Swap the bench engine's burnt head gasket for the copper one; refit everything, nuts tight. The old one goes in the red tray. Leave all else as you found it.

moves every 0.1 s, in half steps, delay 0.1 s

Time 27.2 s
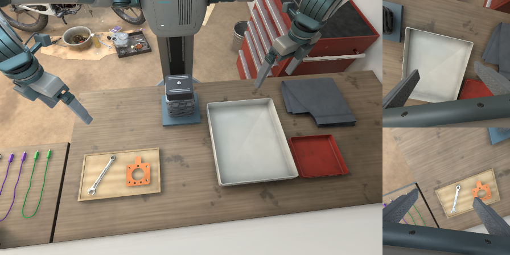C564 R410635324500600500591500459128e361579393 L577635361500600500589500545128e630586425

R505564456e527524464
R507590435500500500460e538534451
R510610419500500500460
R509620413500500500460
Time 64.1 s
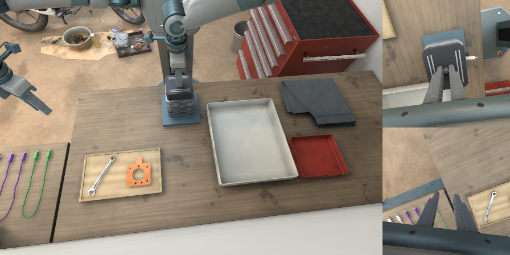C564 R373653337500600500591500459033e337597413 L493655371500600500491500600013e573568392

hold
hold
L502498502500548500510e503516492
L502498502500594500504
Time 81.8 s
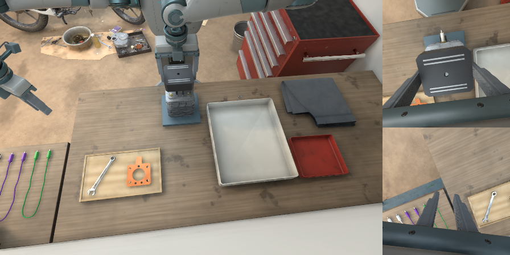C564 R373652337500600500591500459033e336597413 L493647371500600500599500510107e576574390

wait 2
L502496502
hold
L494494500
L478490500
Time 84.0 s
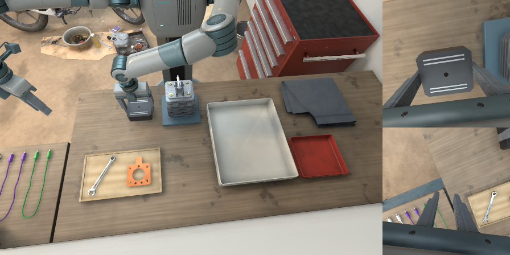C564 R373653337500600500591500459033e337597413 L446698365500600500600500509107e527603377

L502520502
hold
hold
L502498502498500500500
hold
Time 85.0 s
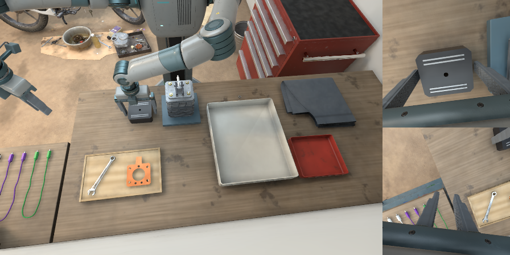C564 R373653337500600500591500459033e337597413 L446703364500600499600500509127e526606376

L500496504
L502484504
L504464502500498500500
L510430501500492500500e511452507
L518396503500484500500
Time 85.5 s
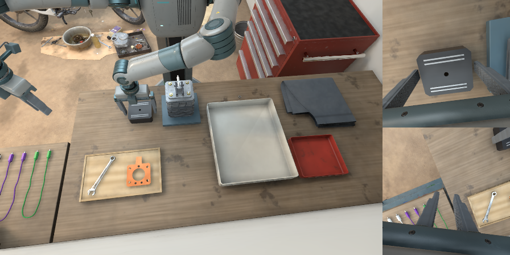C564 R373653337500600500591500459033e337597413 L446701365500600499600500510127e526605376

L536368503500470500500
L550352502500456500460
L564346501500446500460
L572346503500442500460
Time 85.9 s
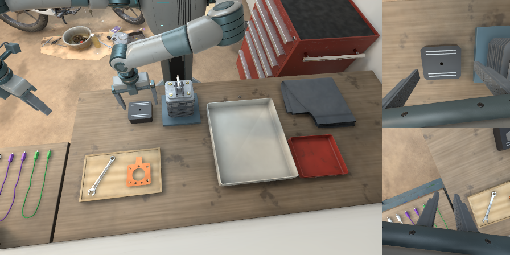C564 R373653337500600500591500459033e337597413 L450682365500600499597500523127e532592378

L585354504502440500460e581404534
L598366503502438500460e591410539
L621394503502438500460e607424540
L641422501502438500470e623442541
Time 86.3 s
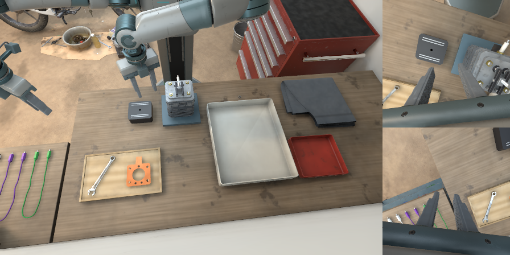C564 R373652337500600500591500459033e337597413 L463658364500600499584501554047e545576384

L657454502502438500500e636460542
L663478502500438500500e638474544
L651502503500444500500e625490539
L631518502500452500500e605502532
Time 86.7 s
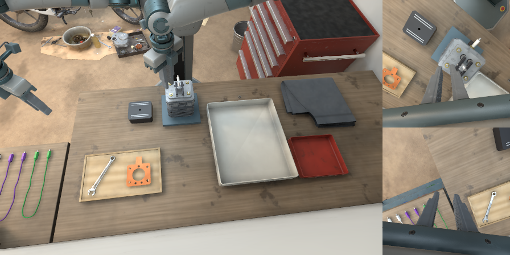C564 R373653337500600500591500459033e337597413 L486649364500600499560501580017e567567391

L590530503502468500500e569512517
L552534502502482500500
L522526502
hold
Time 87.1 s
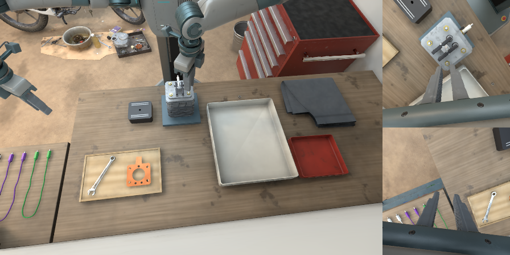C564 R374652337500600500591500459033e336597413 L504652364499600500542501591017e581567395

hold
hold
hold
L502508502500498500500
L502520502
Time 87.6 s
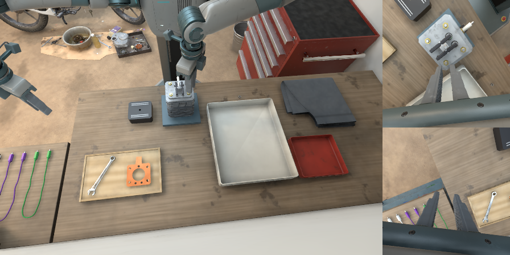C564 R373653337500600500591500459033e336597413 L504654364500600500541500591017e582568395

L502538504500496500500
L502546504
L502542504
L502530502
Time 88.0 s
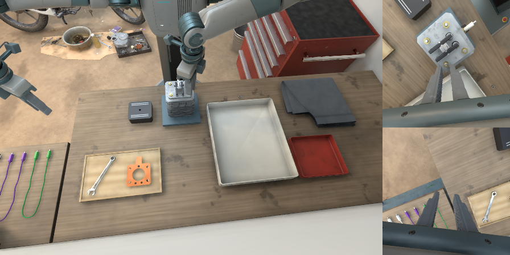C564 R373653337500600500591500459033e336597413 L504659364500600500539500592017e582571394

hold
hold
hold
hold
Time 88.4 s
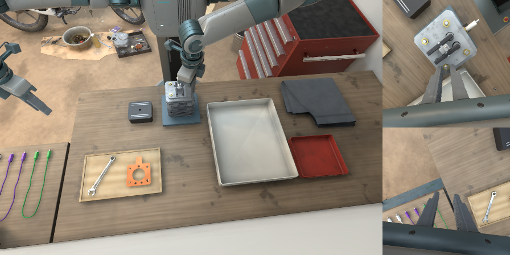C564 R373653337500600500591500459033e336597413 L504663364500600500539500592017e582573393

L502498504500500500482
hold
L502498502
hold
L502498502498484500500
L502498504498456500500e488482507
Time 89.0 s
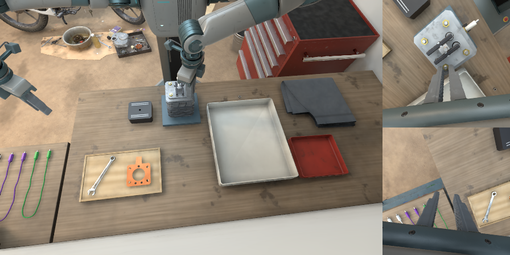C564 R373653337500600500591500459033e336597413 L504663364500600500539500592012e582573392

L502498506498430500500
L503498508500414500500
L502498506500424500500
L502498504500450500500
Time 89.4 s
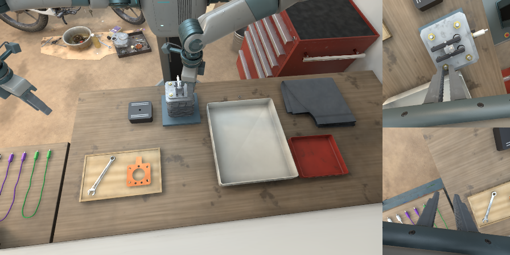C564 R373652337500600500591500459033e337597413 L505663365500600500509500600012e580569394

hold
hold
hold
hold
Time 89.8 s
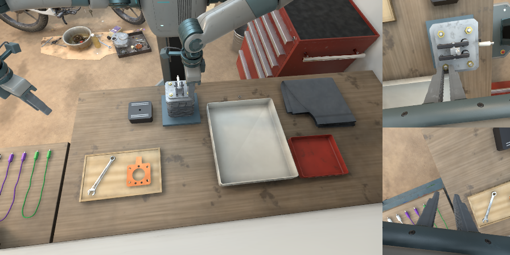C564 R373652337500600500591500459033e337597413 L505663365500600500487500599012e579567395

L500498504498462500500e486482505
L500498506498424500500
L499498508498394500500e467456519
L497498508498384500500e463454521
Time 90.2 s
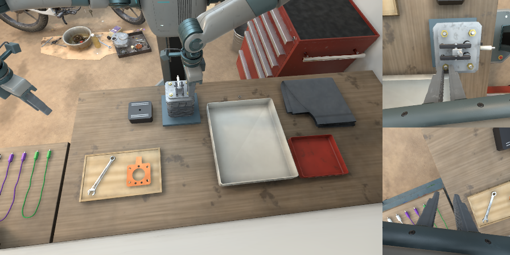C564 R373652337500600500591500459033e337597413 L505663366500600500471500596012e578565396

L496498506498380500500e457452521
L496498506500384500500
L498498504500416500500
L500498502500460500510
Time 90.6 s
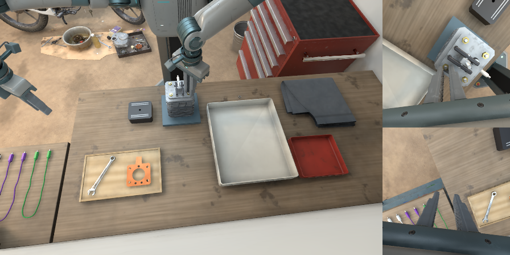C564 R373652337500600500591500459033e337597413 L504663367500600500419500559012e573557399

L504498500500528500506
L506498498498586500500e525536480
L508500497500626500500
L508500495500642500500e536558471
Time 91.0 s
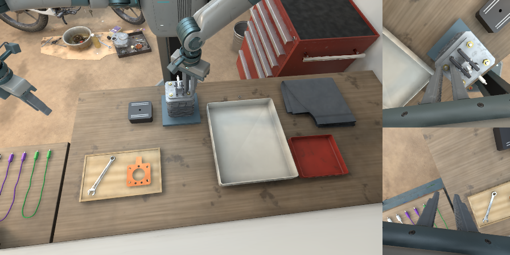C564 R373653337500600500591500459033e337597413 L504663367500600500419500558018e573558399

L508498493500648500500e534560471
L503498492500648500500e528558472
L501498492500650500500e524560472
L500500494500650500500e520558472
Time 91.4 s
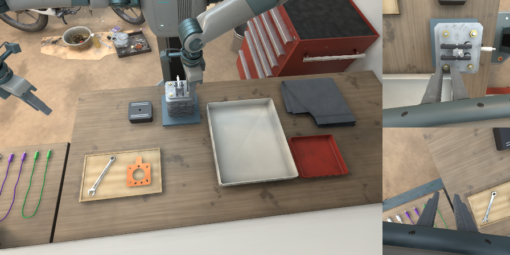C564 R373652337500600500591500459033e336597413 L505663365500600500486500599018e579566395

L500500494500650500500
L498498494500642500500
L498498496500602500500
L500498500500550500482
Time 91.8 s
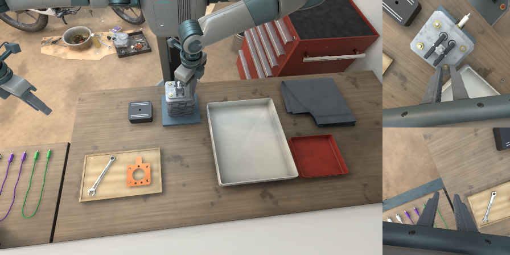C564 R373652337500600500591500459033e336597413 L504663364500600500564500577018e582575391

L502498504500476500500e494490502
L505498508498416500500
L507498510498374500500
L505498512498358500500e481452519
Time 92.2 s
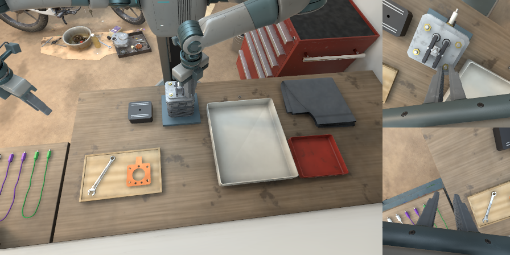C564 R373653337500600500591500459033e336597413 L504663364500600500573500569012e582576391

L503498512500352500500e476448522
L501498512500350500500e470444524
L499498512500350500500e468446525
L497498510500350500500e464446523
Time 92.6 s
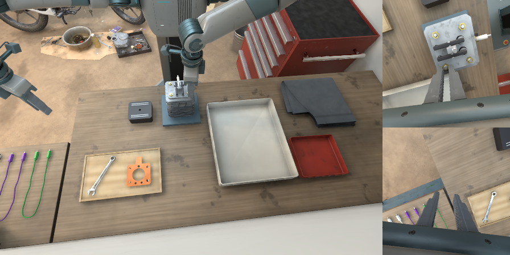C564 R373652337500600500591500459033e336597413 L505663365500600500504500600012e579567395

L495498508498350500500e458444523
L494498506498358500500e454446524
L496498504498396500500
hold
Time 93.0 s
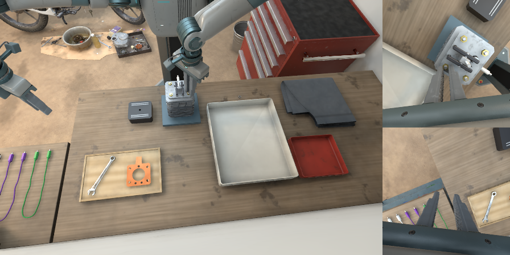C564 R373652337500600500591500459033e337597413 L504663367500600500422500562012e573558399

hold
hold
hold
hold
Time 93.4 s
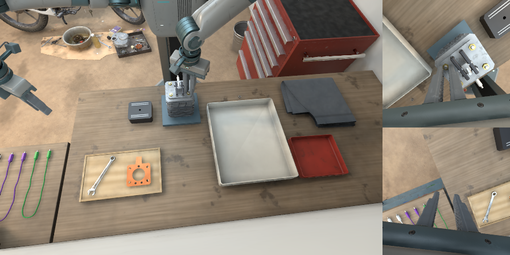C564 R373653337500600500591500459033e337597413 L503663367501600500409500540012e571555400

L504498498498546500510
L506498496500594500506
L508498495500632500500e542558471
L508500493500646500500e542560471
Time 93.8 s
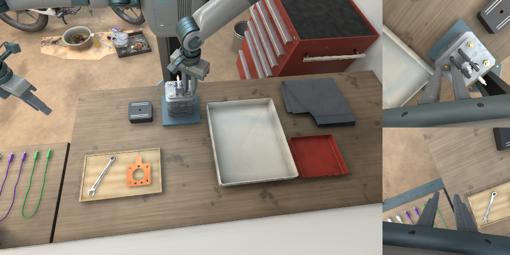C564 R373653337500600500591500459033e336597413 L504663367501600500418501557018e573558399

L508498493500648500500e536560473
L506498494500648500500e530560472
L504498494500648500500
L500500494500650500500e520558472
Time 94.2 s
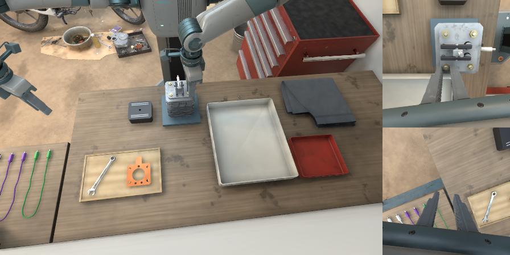C564 R373652337500600500591500459033e336597413 L505663365501600500486501599018e579567395

L497500492500650500500
L498500494500642500500
L498498496500602500500e503536484
L500498500500550500482
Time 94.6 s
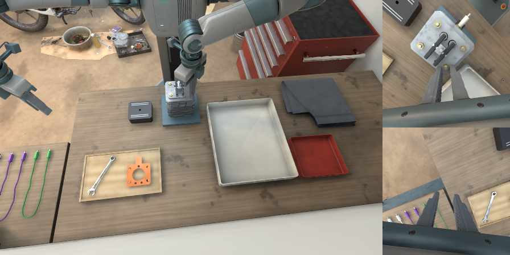C564 R373652337500600500591500459033e336597413 L504663364500600499555500583018e583576391

L502498504500476500500
L505498508500416500500e489474509
L505498510500374500500e485460515
L505498512500358500500e481452519
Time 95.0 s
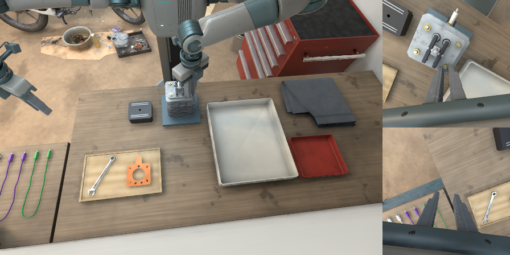C564 R373652337500600500591500459033e336597413 L504663364500600500567500574012e583576391

L503498512500352500500e477450520
L501498512500352500500e474448522
L499498512498350500500e470448522
L497498510498350500500e466446523
